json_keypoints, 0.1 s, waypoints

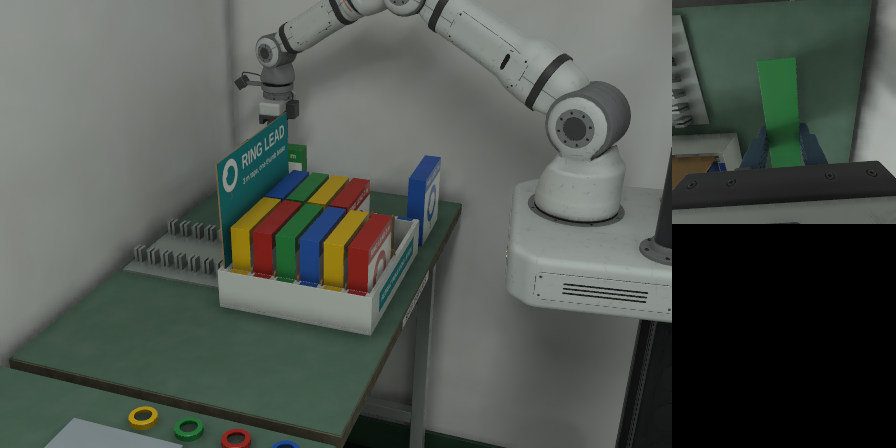R 689 -285 138, 0 0 -100, -8 -100 0, 35. Base. Camera 191 1380 772, 19 -88 -43, -98 -22 1
{"arm": {"points": [689.4, -284.9, 257.9, 691.5, -257.4, 137.9, 687.1, -312.6, 138.0]}, "base": [0.0, 0.0, 0.000]}

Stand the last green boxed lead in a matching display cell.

{"arm": {"points": [682.6, -283.3, 287.6, 684.3, -257.7, 167.6, 680.1, -308.9, 167.6]}, "base": [0.1, 0.0, 0.000]}
